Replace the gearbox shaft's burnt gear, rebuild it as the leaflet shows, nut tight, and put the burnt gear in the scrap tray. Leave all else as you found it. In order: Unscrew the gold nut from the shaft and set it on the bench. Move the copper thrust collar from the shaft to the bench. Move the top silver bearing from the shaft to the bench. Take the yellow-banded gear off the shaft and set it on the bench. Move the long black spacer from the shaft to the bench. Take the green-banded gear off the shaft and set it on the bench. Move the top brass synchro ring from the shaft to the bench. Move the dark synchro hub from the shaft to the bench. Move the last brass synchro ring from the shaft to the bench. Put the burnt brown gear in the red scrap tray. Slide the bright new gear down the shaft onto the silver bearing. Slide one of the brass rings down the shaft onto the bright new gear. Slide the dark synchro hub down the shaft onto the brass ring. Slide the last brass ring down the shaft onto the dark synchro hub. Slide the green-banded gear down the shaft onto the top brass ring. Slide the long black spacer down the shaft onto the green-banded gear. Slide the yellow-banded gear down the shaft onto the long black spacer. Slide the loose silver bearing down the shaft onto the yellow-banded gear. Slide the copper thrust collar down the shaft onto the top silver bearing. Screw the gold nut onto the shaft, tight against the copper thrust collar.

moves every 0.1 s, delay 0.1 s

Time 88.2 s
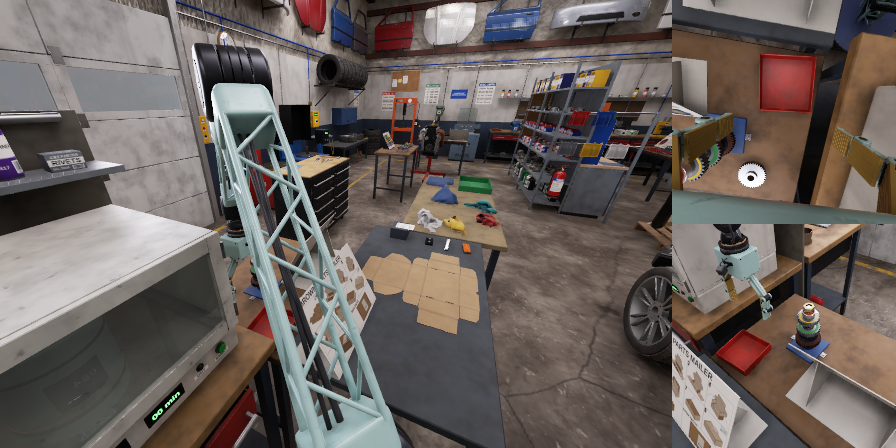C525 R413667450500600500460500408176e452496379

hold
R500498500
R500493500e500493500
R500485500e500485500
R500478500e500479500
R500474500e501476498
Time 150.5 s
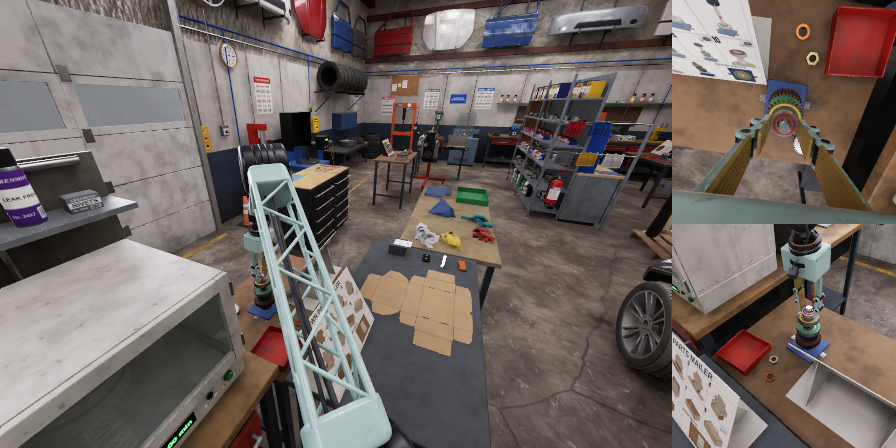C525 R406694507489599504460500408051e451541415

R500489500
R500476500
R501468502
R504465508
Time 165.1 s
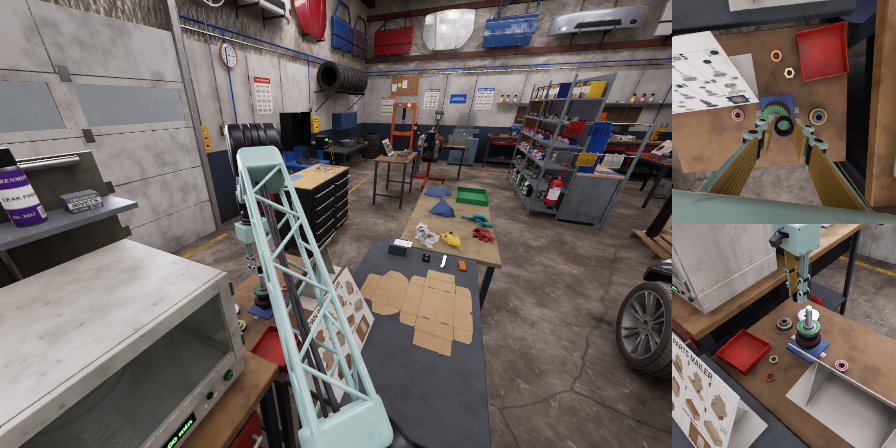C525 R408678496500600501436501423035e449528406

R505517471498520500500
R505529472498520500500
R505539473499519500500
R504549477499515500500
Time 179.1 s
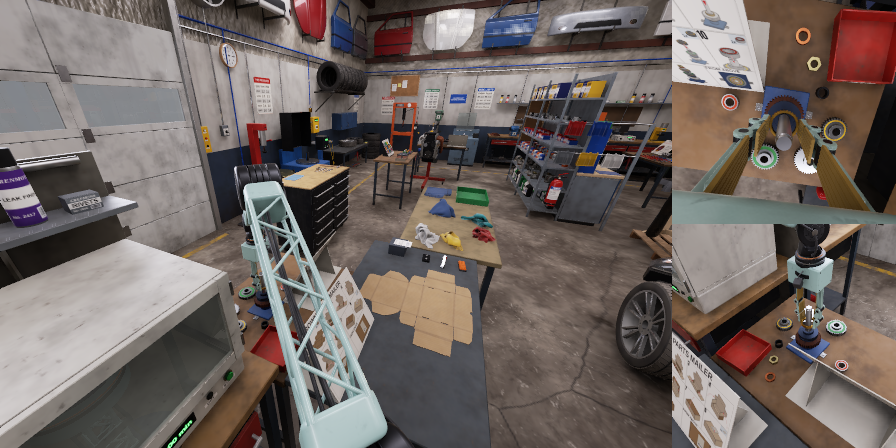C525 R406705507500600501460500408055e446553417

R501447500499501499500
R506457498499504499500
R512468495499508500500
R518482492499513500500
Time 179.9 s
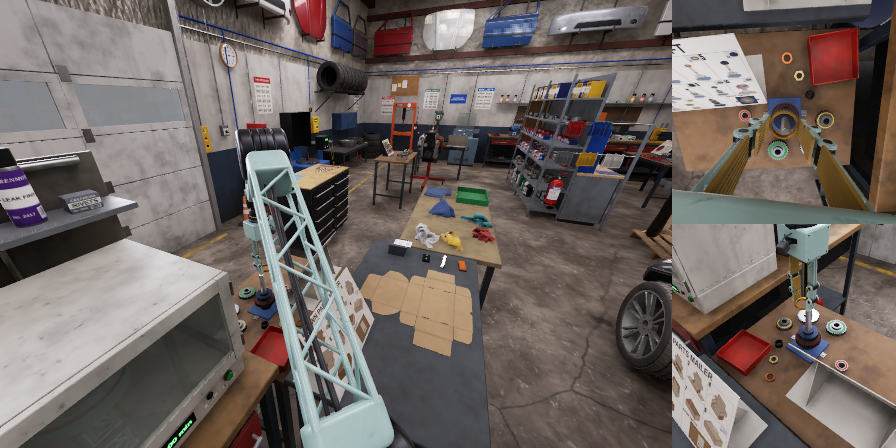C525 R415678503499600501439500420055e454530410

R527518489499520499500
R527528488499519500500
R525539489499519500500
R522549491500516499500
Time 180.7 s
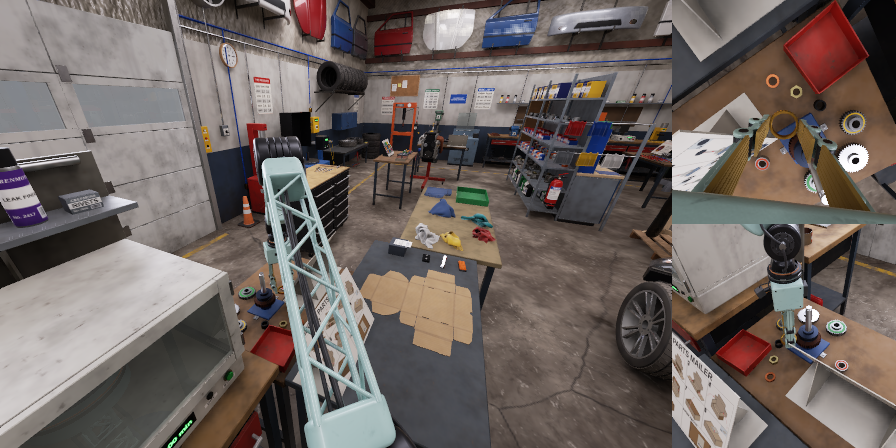C525 R434707495500600499409500459055e461539417

R504557498501503500500
R502553499
R500545500
R500534500
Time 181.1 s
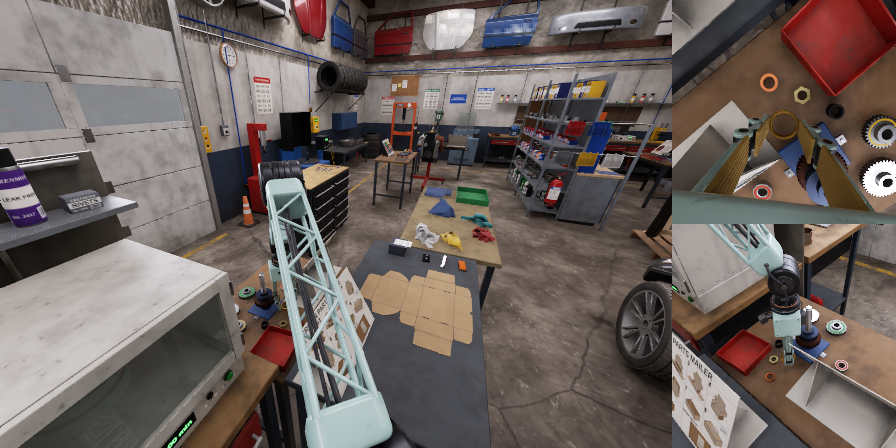C525 R436731494501600498407500463055e459556424

R500524500
R500513500
R500507500501500501517
hold
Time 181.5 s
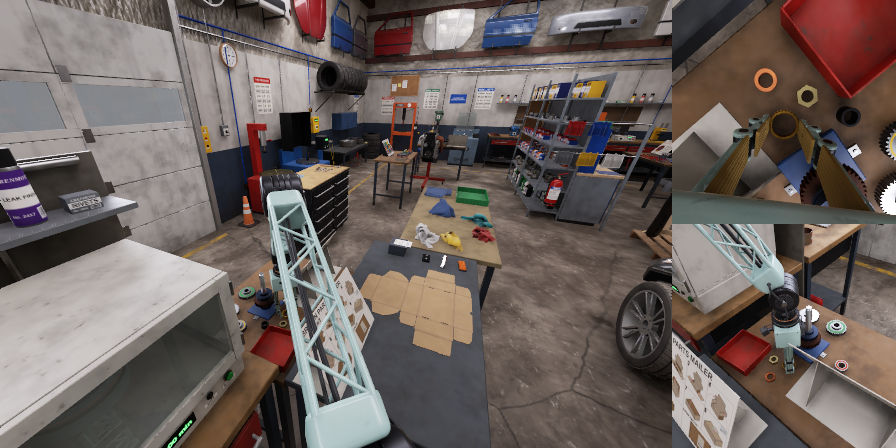C525 R436743494500600499407500463055e458564427

R500501500
hold
hold
hold
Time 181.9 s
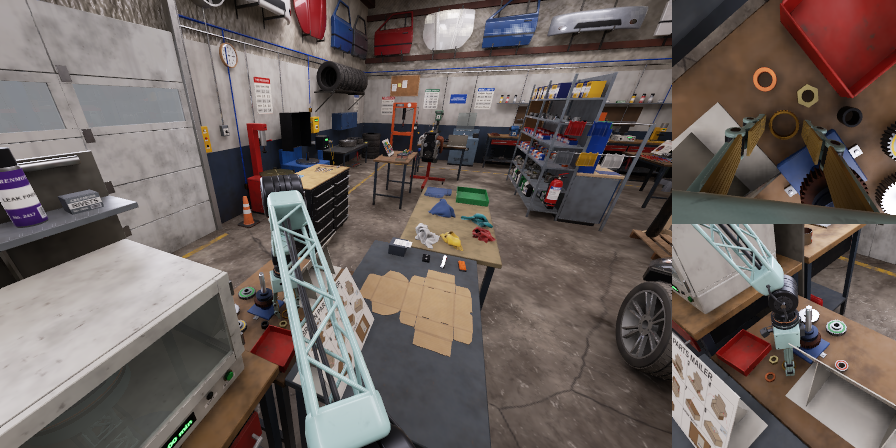C525 R436743494500600500407500463073e459565427

R500493500
R500485500
R500470500
R500459499
R500447500
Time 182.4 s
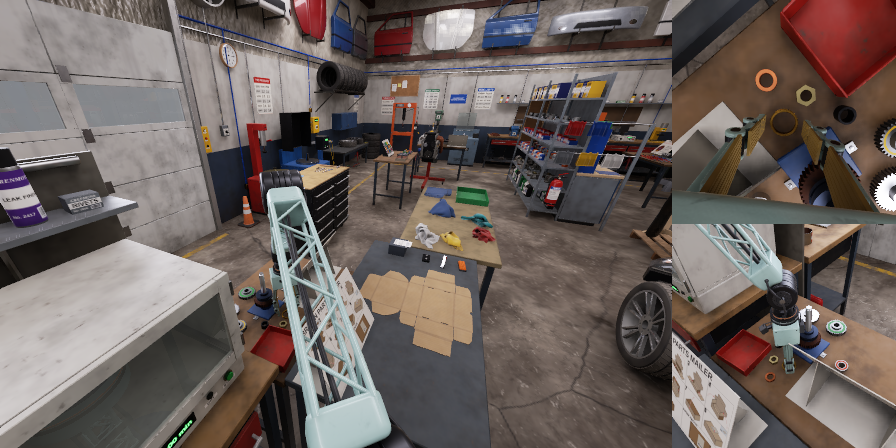C525 R436737494500600500407500463073e459559425

R500442500
R500441500
R500441500
R500441500
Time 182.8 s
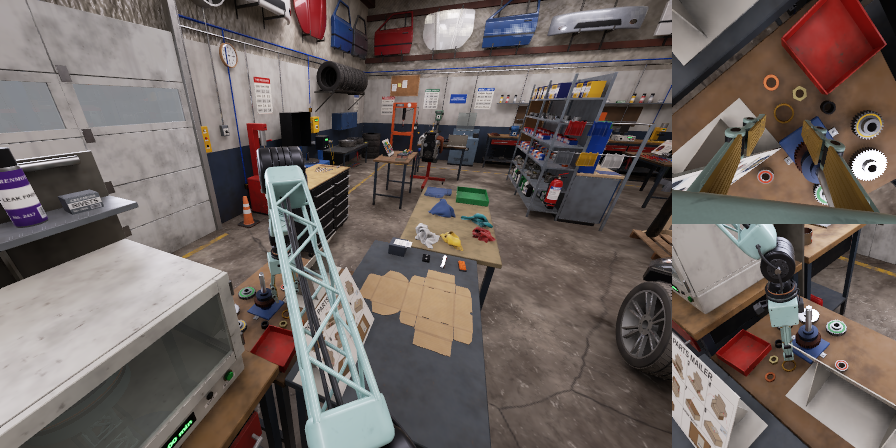C525 R436714494499600501407500463073e461541418

R499442501499499499529
R494443503499495499500
R488447505500491500500
R483461507501488501500
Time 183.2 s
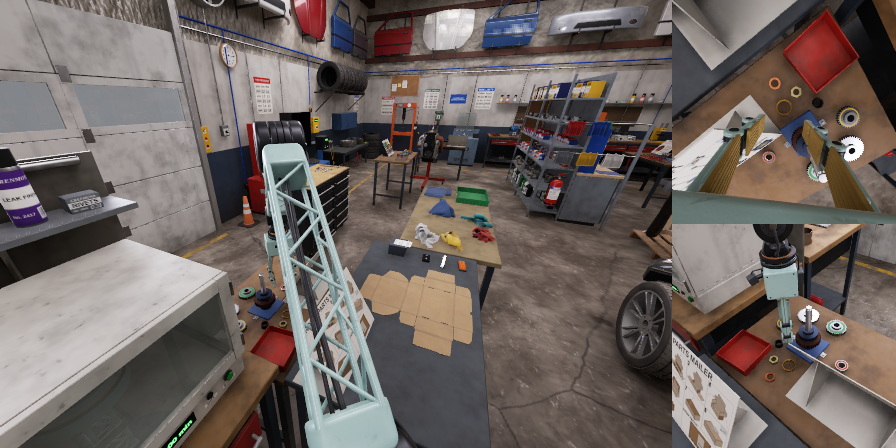C525 R435690495499600502408500460082e463526410

R481475508502487501500
R480489509502486502500
R478495510503485502500
R478498509503484503500
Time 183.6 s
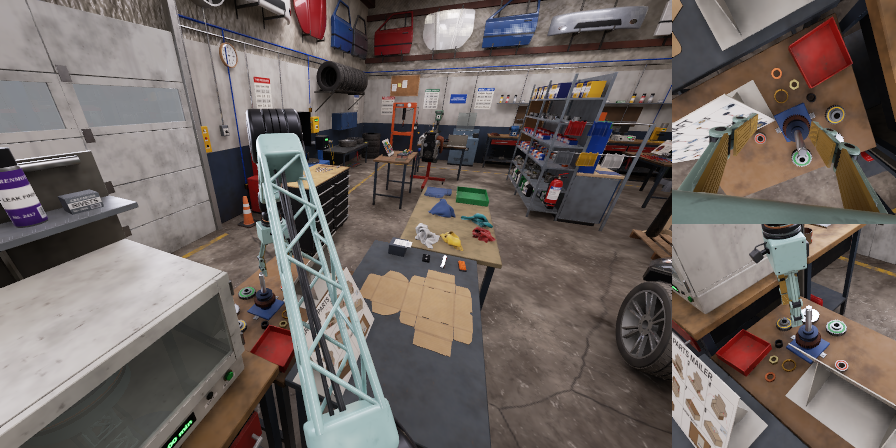C525 R428678498497600504417500444102e462521406

R476500510503483503500
R477501510503483504500
R478501510504483504500
R477501510504483505500
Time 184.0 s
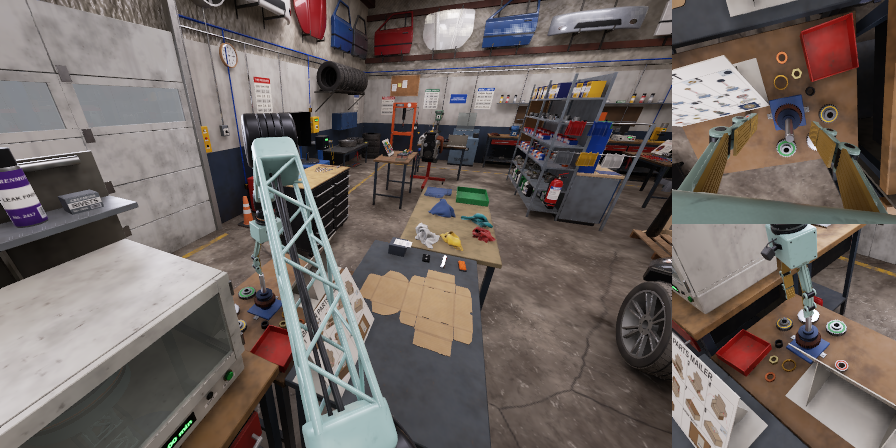C525 R418677502493599507433500426102e459523407

R477502509503484505500
R480506509502485505500
R483513507502487504500
R488527505502492503500
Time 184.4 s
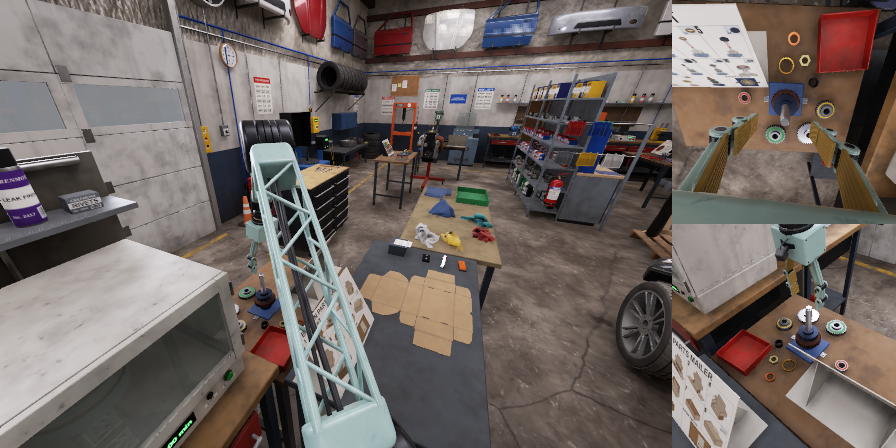C525 R409678506486599508453500412102e457527409

R492541503501495502500
R497553501501498502500
R499558501
R501557499
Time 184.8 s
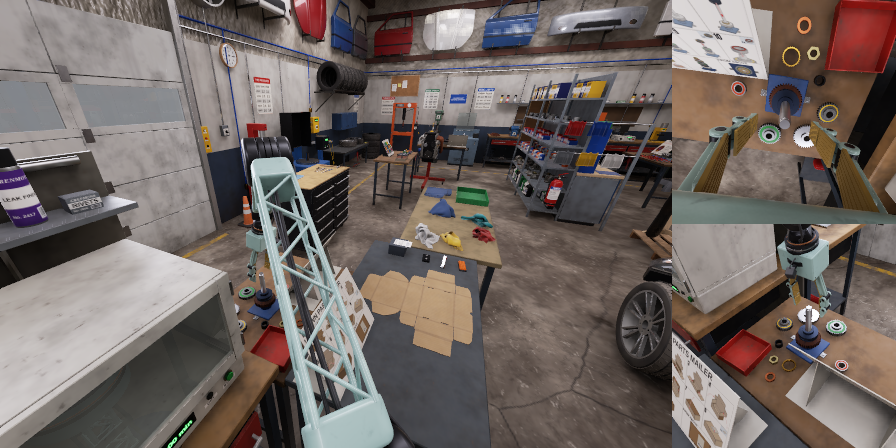C526 R406694507483598507461500408102e454538414

R500555500
R501547499
R501537500
R500524500
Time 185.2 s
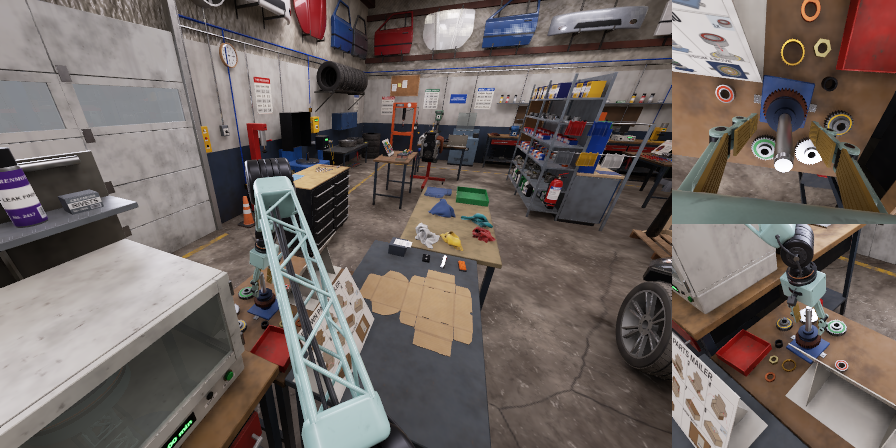C525 R406716507482598507461499408102e452553420

R500515500
hold
hold
R500500500
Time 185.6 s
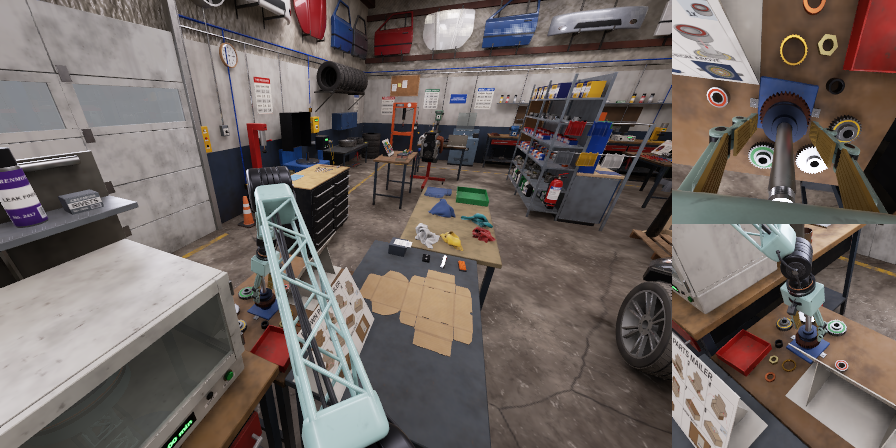C525 R406723507482598508461500408102e452558422

R500501500500500500466
hold
R500500500
hold
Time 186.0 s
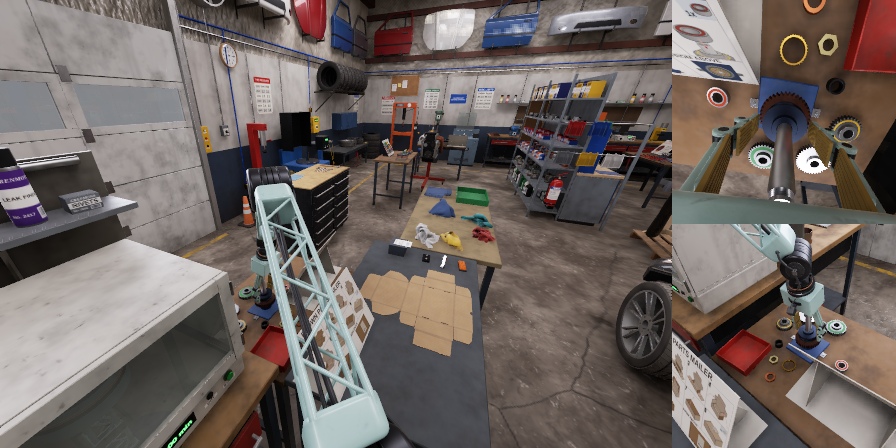C525 R406723507482598508461500408090e452558422

hold
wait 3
R500495500
R500490500
R500479501
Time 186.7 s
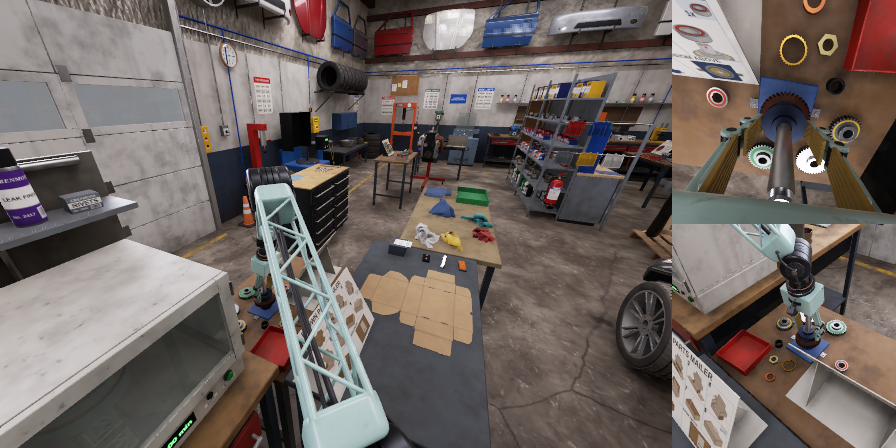C525 R406723507482598508461500408081e452557422

R500469501
R500456500
R500450500
R501445500
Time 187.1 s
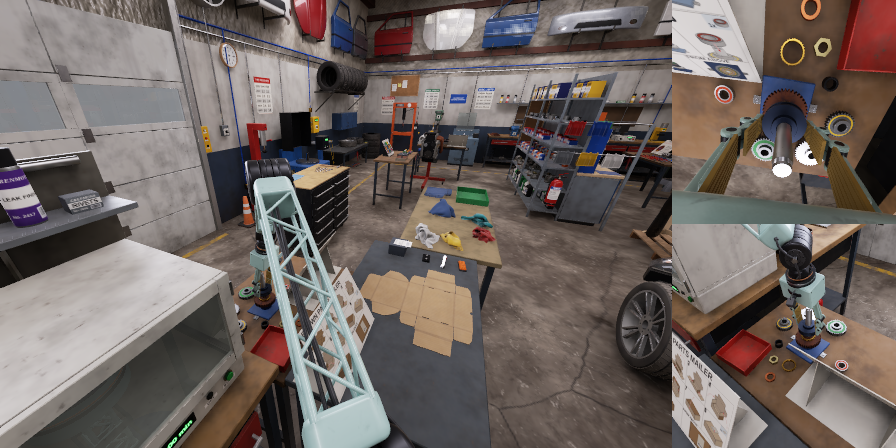C526 R406713507482598508461500408081e453550419

R500447501
R500449500
R500451502
R500454509500502500500
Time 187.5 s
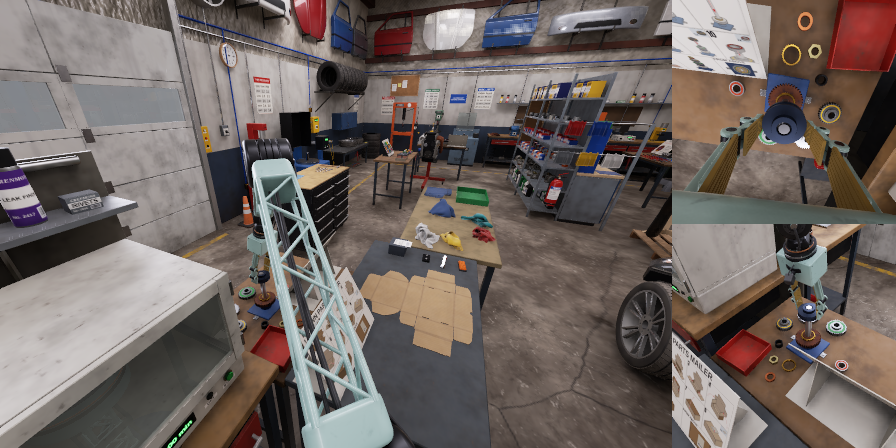C526 R406692507482598508461500408081e455536413

R499464519499505500500
R497481534499510500500
R496496547500514500500
R496512553502515501500
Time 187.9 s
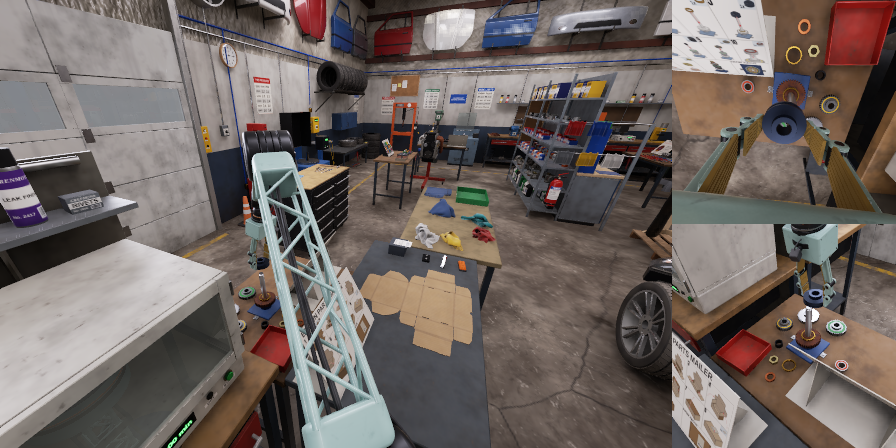C525 R405677515483598508454499411081e456535413

R496524550503514502500
R496535543504512502500
R497542536504510501500
R497549528503508501500
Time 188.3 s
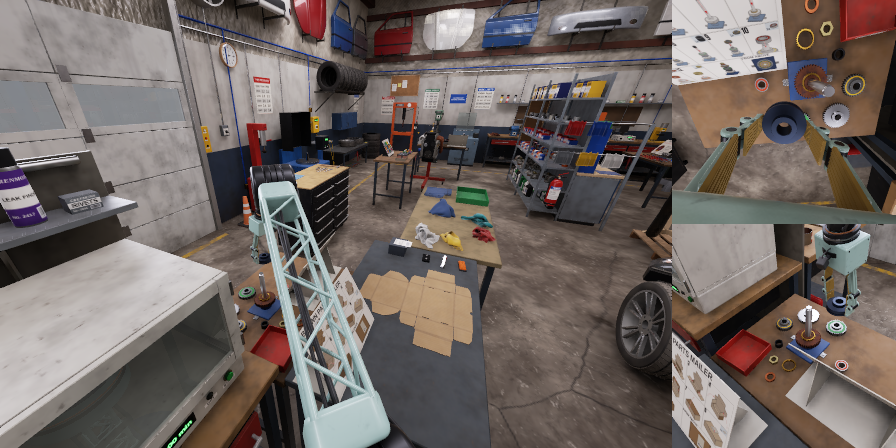C525 R404686534486598510437498422081e454559423

R498552521503506501500
R499555515503504501500
R499555511503503501500
R500555507502502501500
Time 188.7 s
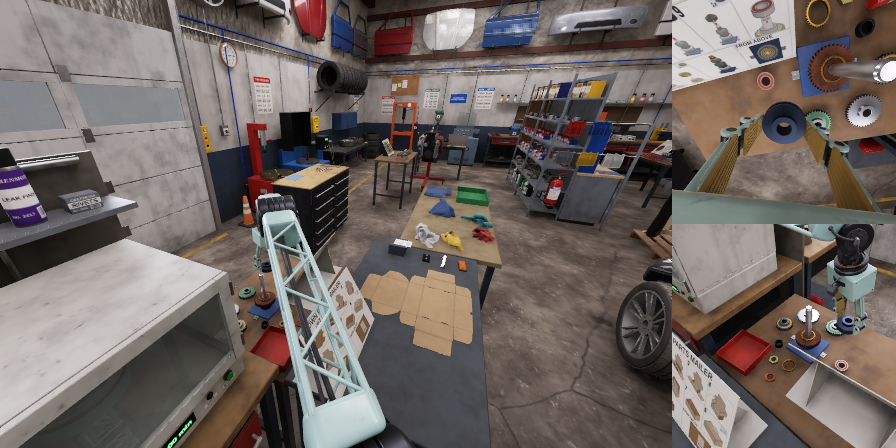C525 R403708544487598512430499429081e452585429

R500554504
R500549502
R500542501
R500530500
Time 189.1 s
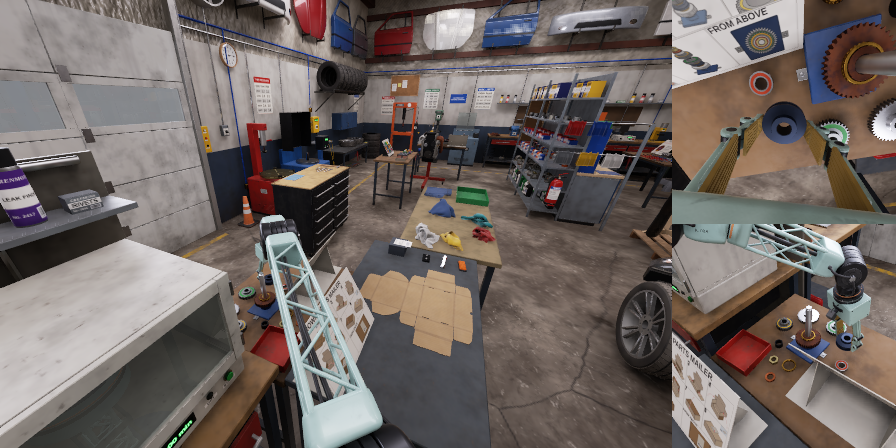C526 R403732546486598513429499430081e452606431

R500521500501501500500
R500511500
R500507500501500500517
hold
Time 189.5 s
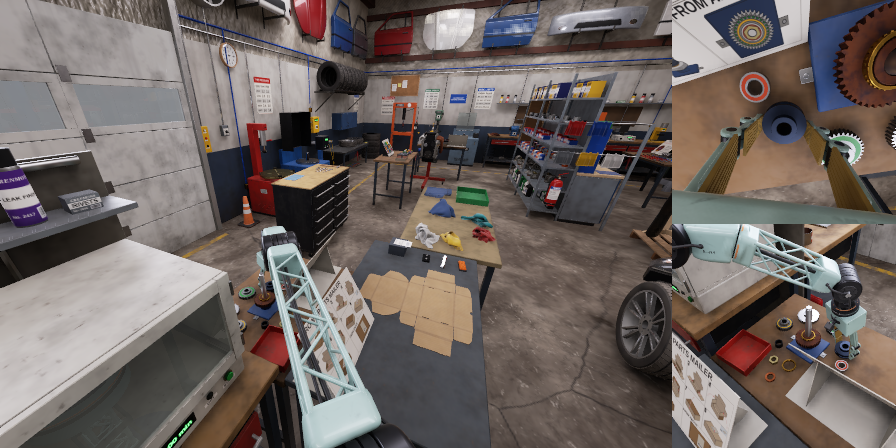C525 R403742546486598514428500431081e452615431

R500501500
hold
hold
hold
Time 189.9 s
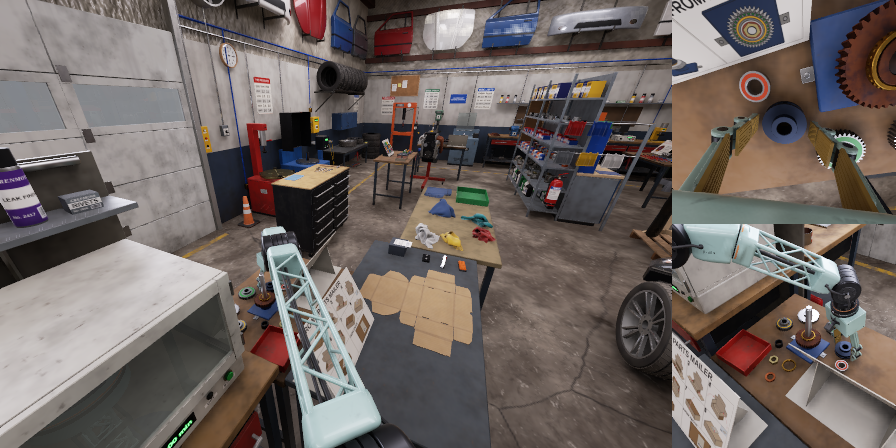C525 R403743546486598514428500430098e452615431

hold
R500495500
R500486500
R500471500
R500460499
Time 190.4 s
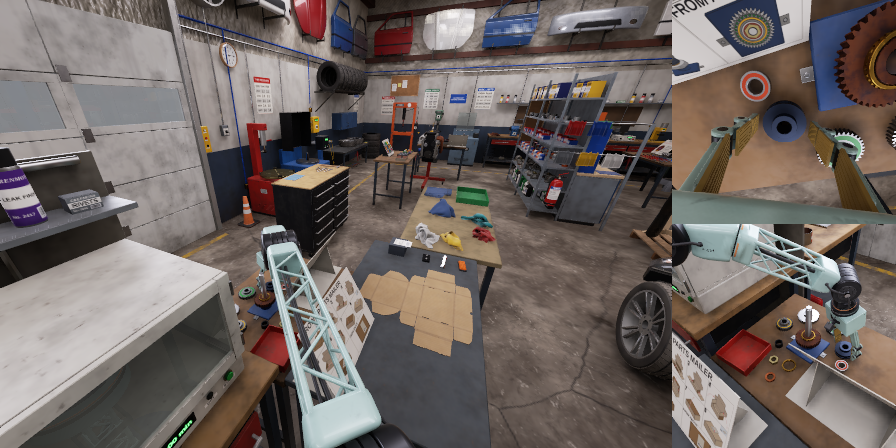C525 R403741546486598515428500430098e452612431

R500449498
R501444497499499499500
R501442495498498499500
R501443492497498499479
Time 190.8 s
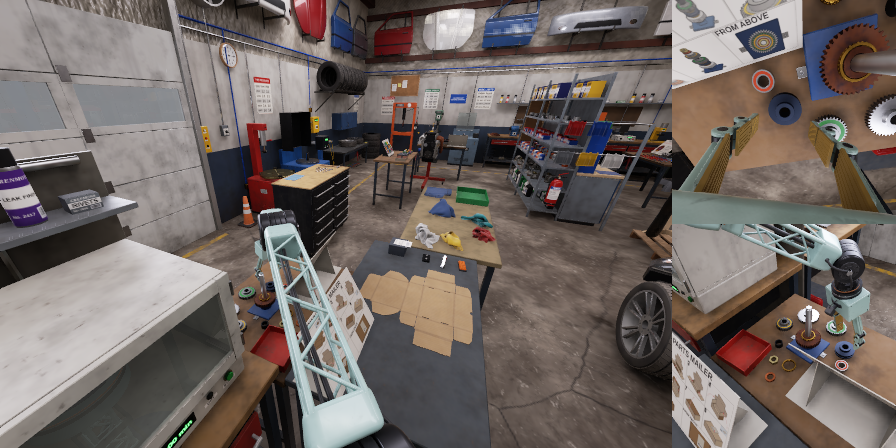C525 R403721546486598516429501430098e452592431

R501444488497497498500
R501444483497495497500
R501447477496493497500
R502451471495492496500
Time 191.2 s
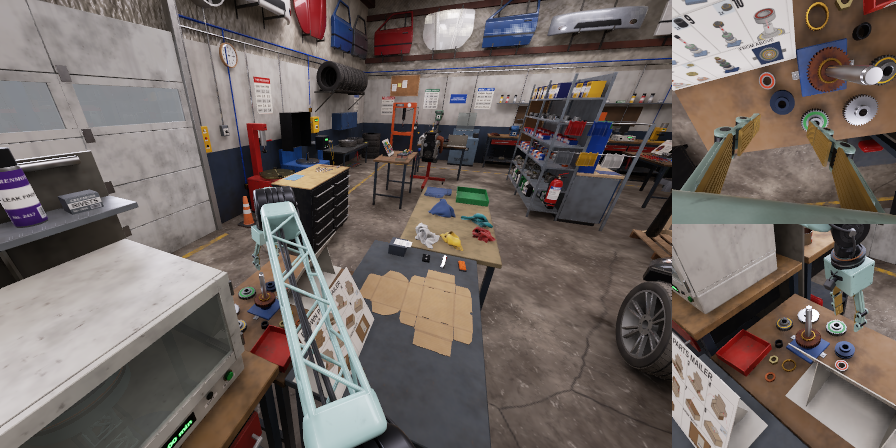C525 R403698541487598514432501427086e453571427

R503459462494489495500
R504467454494487493500
R504480449493485492500
R503493448493485492500
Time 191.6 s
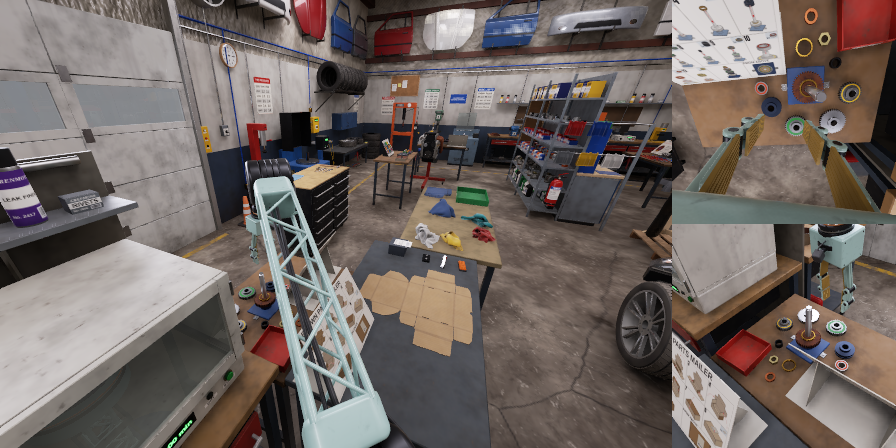C525 R404680526491599508443501418077e452549419

R503509457494488493500
R503522469495491494500
R501540484
R500552495497498498500
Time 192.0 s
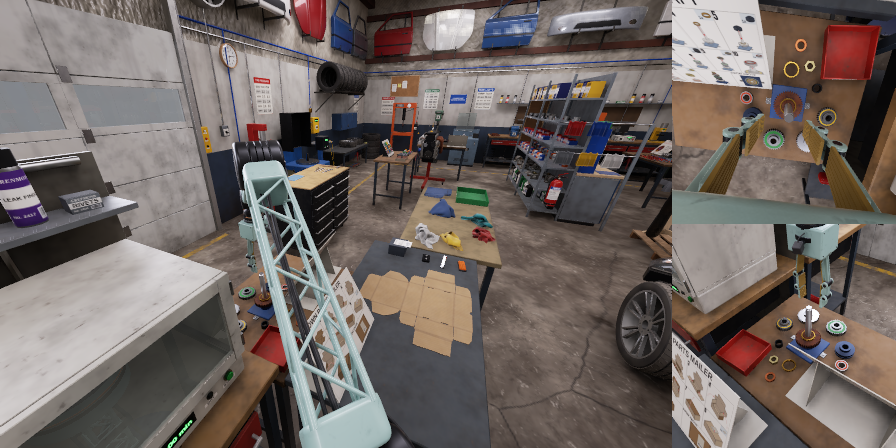C525 R406681509498600502459502409077e448539413

R501558499
R500557500
R500555500
R500552500
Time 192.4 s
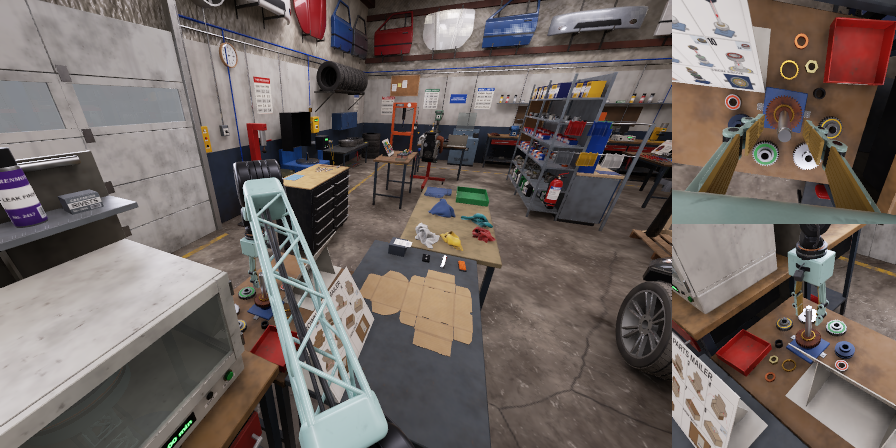C525 R406704507501600499461499408077e445554418

R500544500
R500534500
R500522501
R500513500
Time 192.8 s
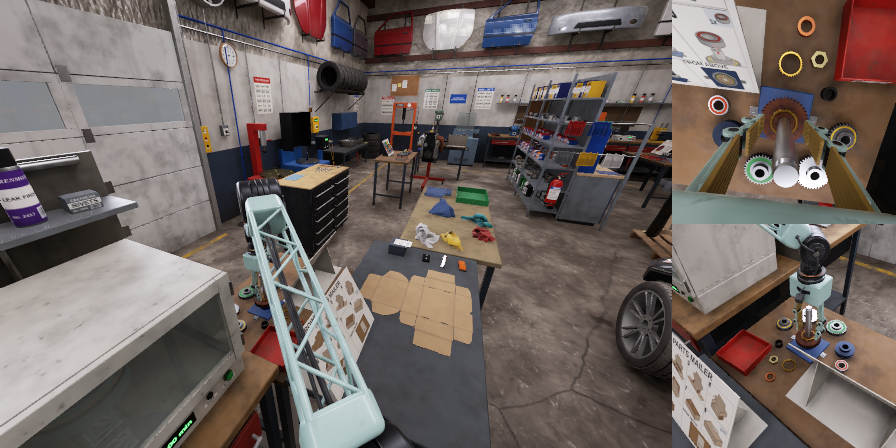C525 R406723507501600499461499408077e444567422

R500505500
hold
hold
R500500500500500500466
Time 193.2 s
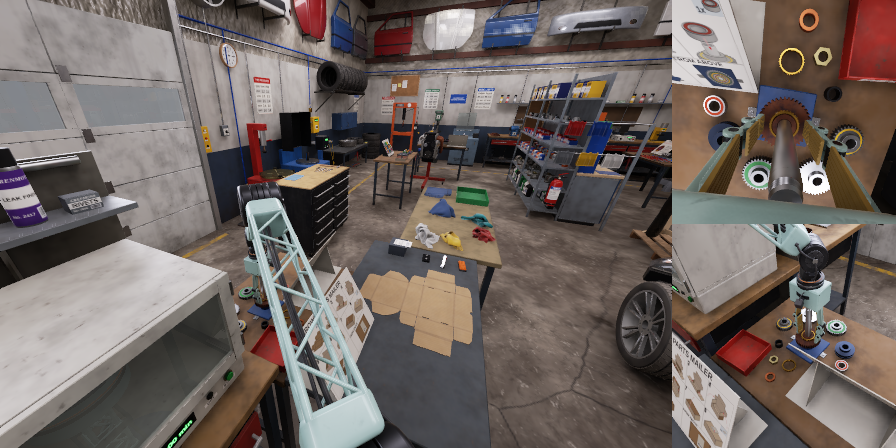C525 R406727507500600500461500408077e443569422

hold
hold
hold
hold
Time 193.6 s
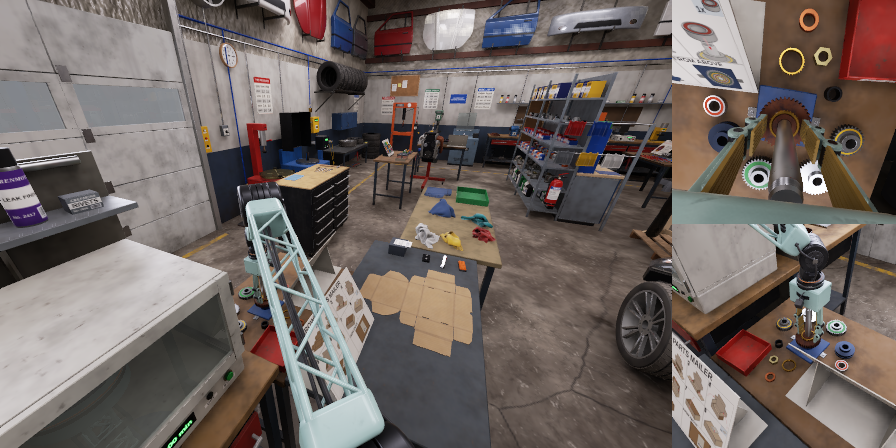C525 R406727507500600500461500408060e443569422

hold
hold
hold
R500495500
R500489500
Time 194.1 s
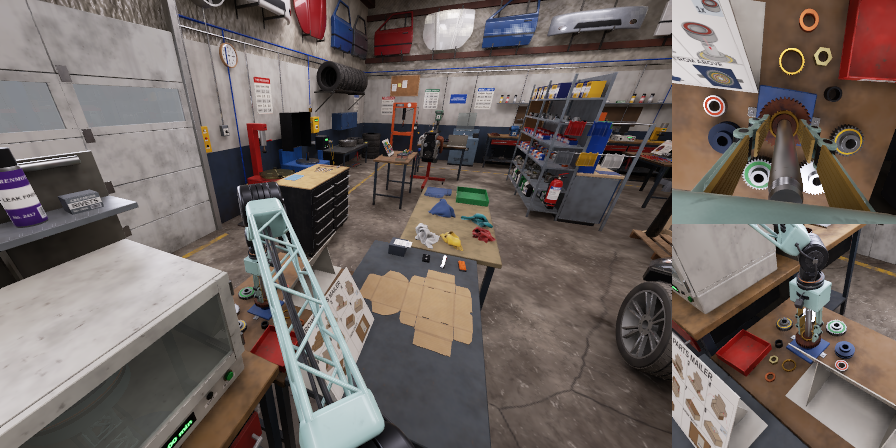C525 R406727507500600500461500408055e443569422

R500478500
R500469500
R500458500
R500451500
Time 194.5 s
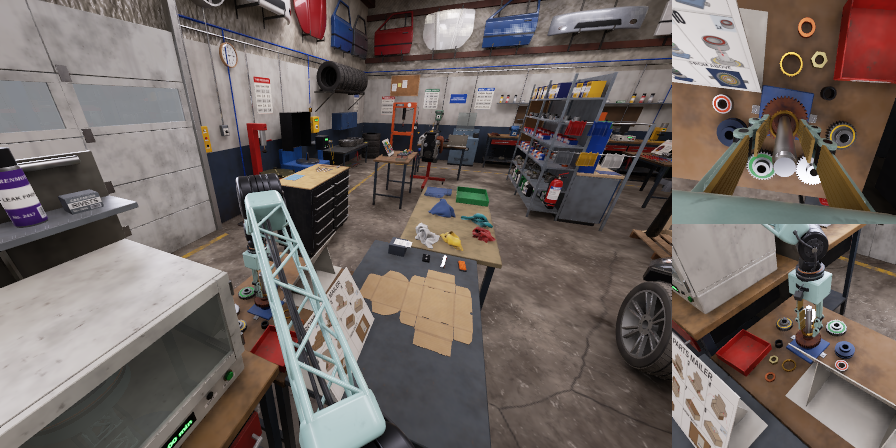C525 R406716507500600500461500408055e444563421

R500447500
R500447500
R500449500
R500451499
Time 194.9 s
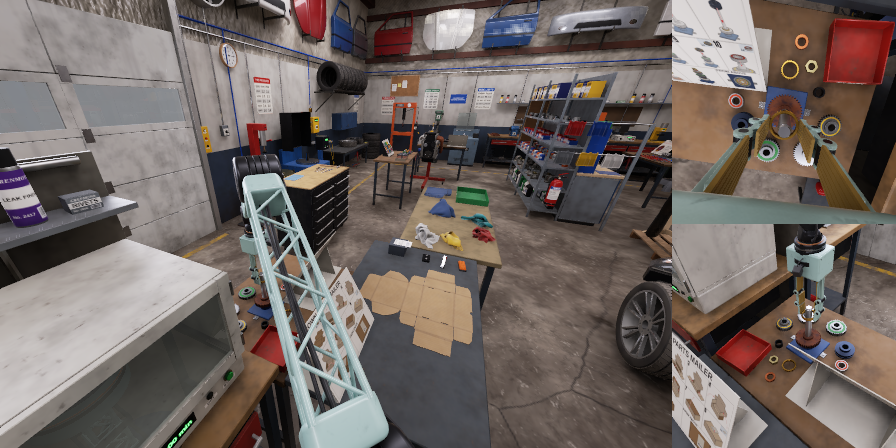C525 R406695507500600501461501408055e446548416

R499458491
R498467482
R496481466
R494492453
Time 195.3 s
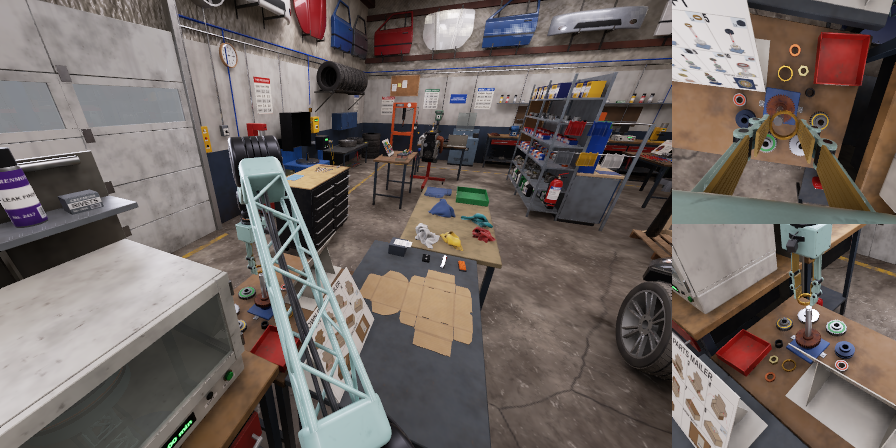C525 R405679502500600501461501408055e448536410

R493503446
R493509445
R493517447
R493525451
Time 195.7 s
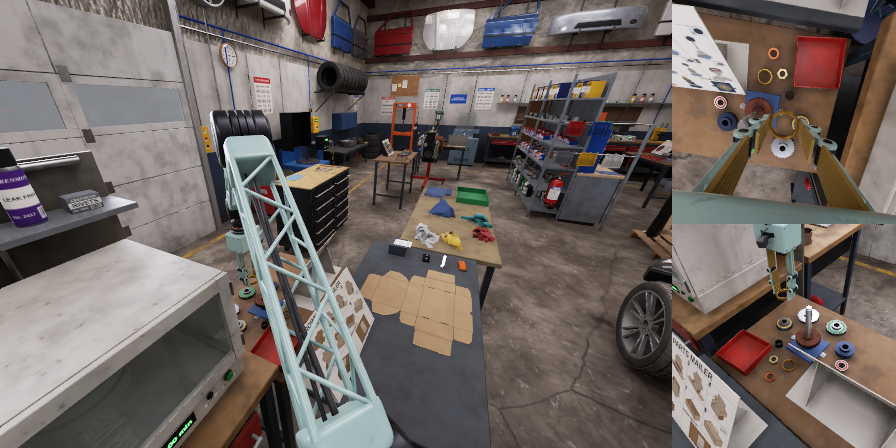C525 R402681480500600502461502408055e445521399

R494534457
R496541462
R497547469
R497550476
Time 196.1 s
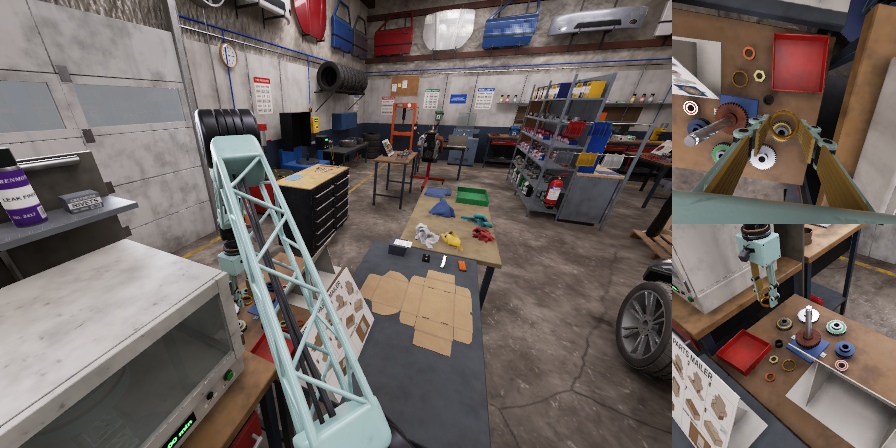C525 R400696462501600500460501408055e439520396

R497553482
R498554487
R499555491
R500554494
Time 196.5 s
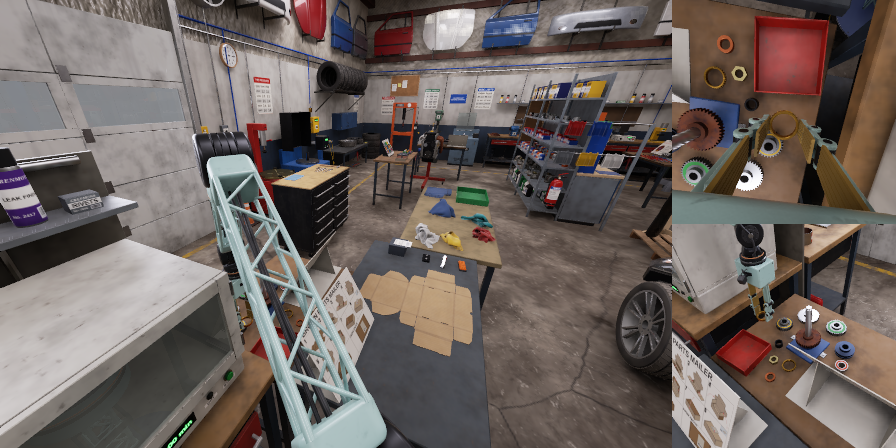C525 R399718455501600499461499408055e433533400

R500549497
R500542499
R500531500
R500522500
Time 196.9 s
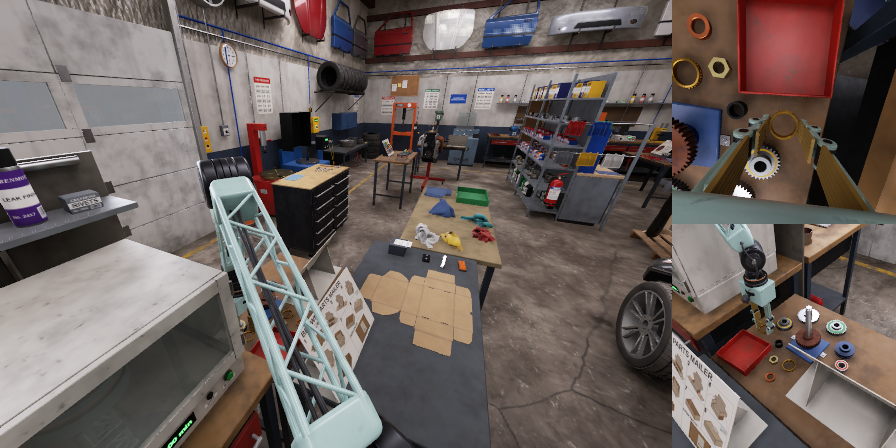C525 R399738454501600499461499408055e428548406

R500512500
R500506500501500501517
R500503500
hold
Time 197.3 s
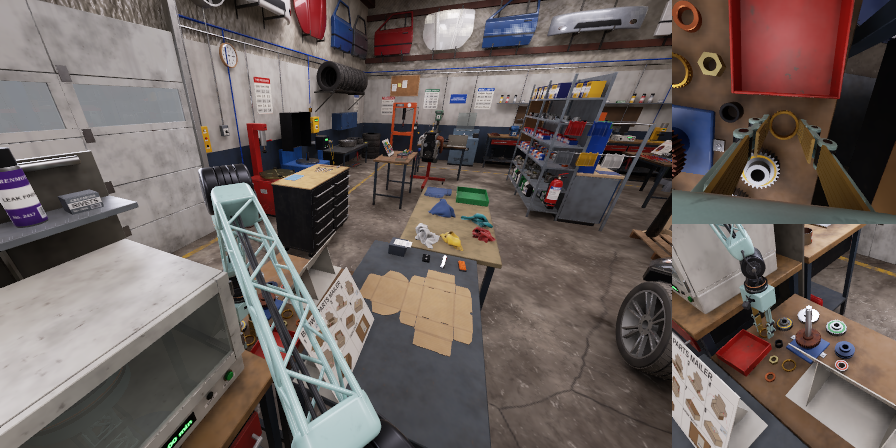C525 R399743454500600500461500408055e427553408

hold
hold
hold
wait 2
R500493500
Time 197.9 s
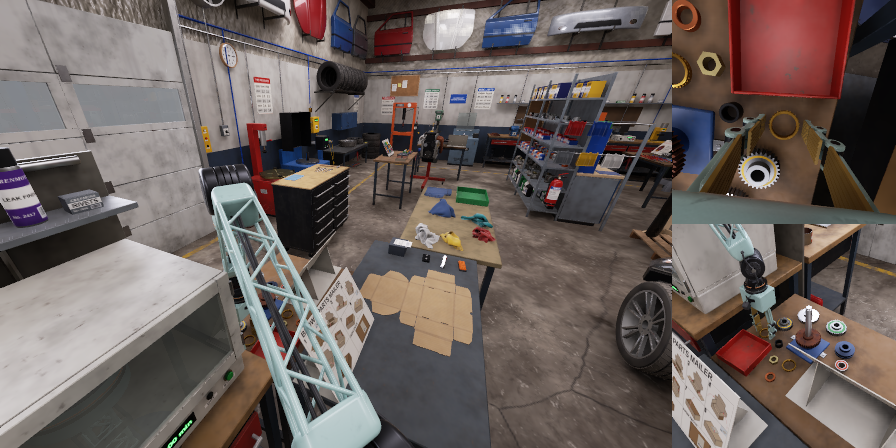C525 R399743454500600500461500408073e427554408

R500485500
R500471500
R500460501
R500449502
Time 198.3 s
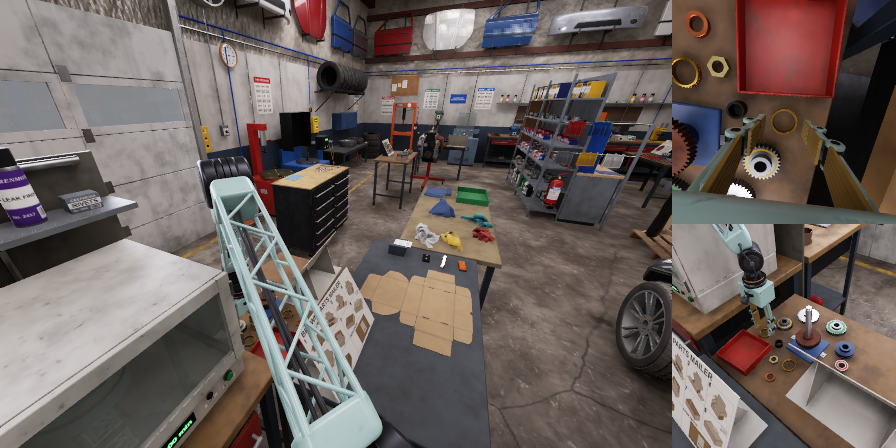C525 R399735454499600500461500408073e429548406

R500444504
R501442508499500499500
R502443512499500499540
R502444517499500499540
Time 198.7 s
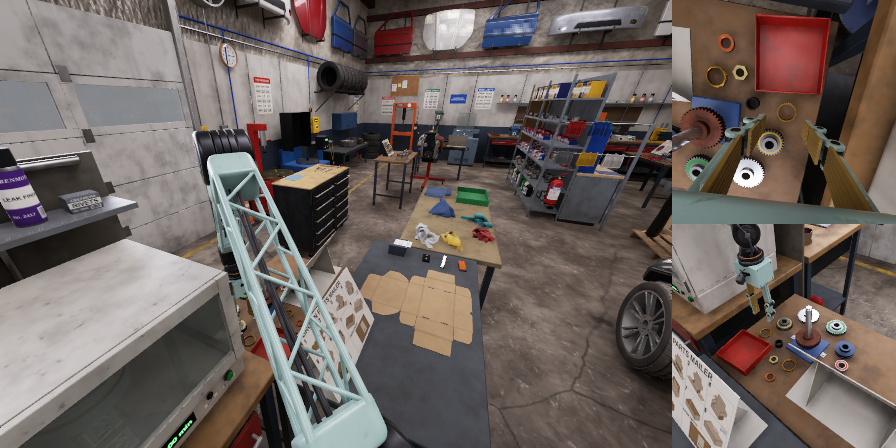C525 R399712456499600501461501408073e433531400

R503447522499500499540
R504451530499500499540
R505456537498500499535
R505464545
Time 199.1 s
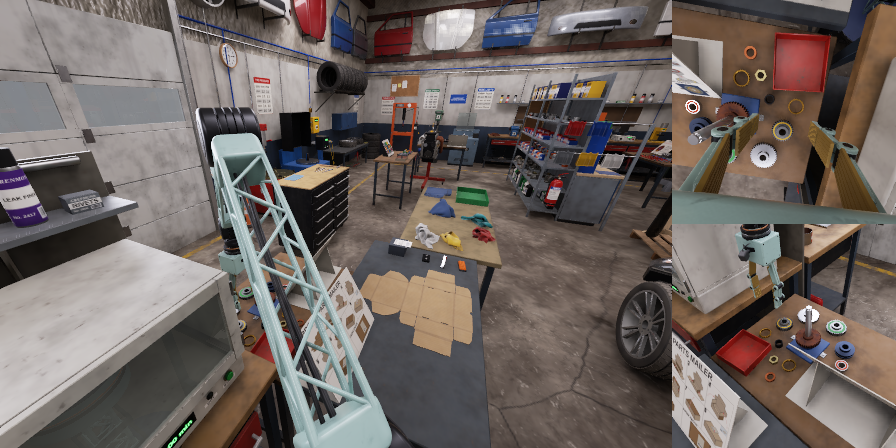C525 R401690466500600501461501408106e440520396

R506472550
R506481554
R507488557
R507498556
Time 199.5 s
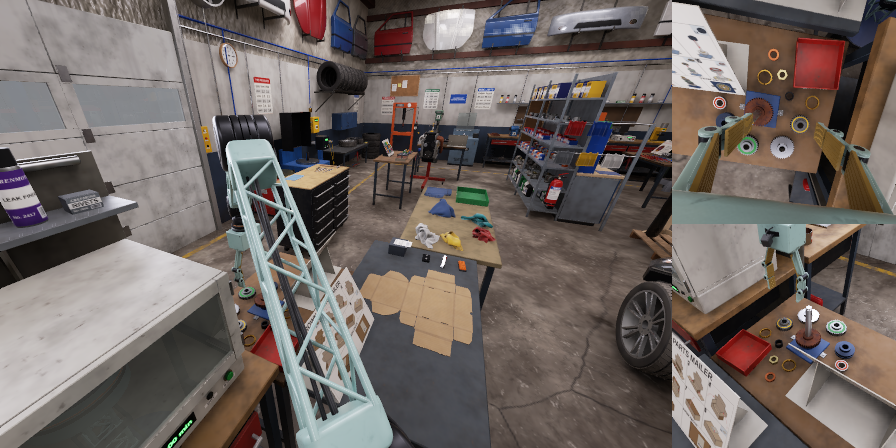C525 R403679487500600498461499408119e445524401

R506506552
R504520538
R503533523
R501547510
